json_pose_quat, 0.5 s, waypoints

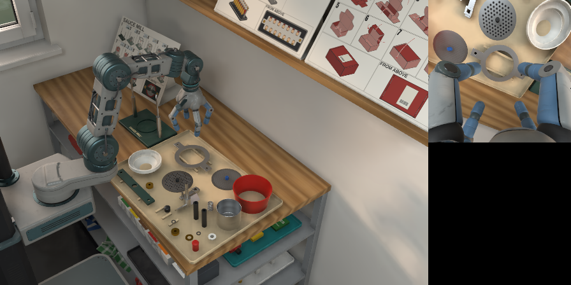R 588 -65 178, 0 1 -100, 26 97 1, 95, tips 0 -57 158, 57 0 158, 0 57 158, -57 0 158. Base. Camera -220 -1282 1263, 47 62 -63, 80 -60 1
{"arm": {"position": [0.588, -0.065, 0.178], "rotation": [0.000, -0.132, -0.991, -0.003], "gripper": 0.095, "thumb": [0.000, -0.057, 0.158], "index": [0.057, 0.000, 0.158], "middle": [0.000, 0.057, 0.158], "ring": [-0.057, 0.000, 0.158]}, "base": [0.000, 0.000, 0.000]}

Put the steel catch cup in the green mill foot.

{"arm": {"position": [0.570, -0.190, 0.164], "rotation": [0.000, -0.208, -0.978, -0.001], "gripper": 0.096, "thumb": [0.000, -0.058, 0.158], "index": [0.058, 0.000, 0.158]}}
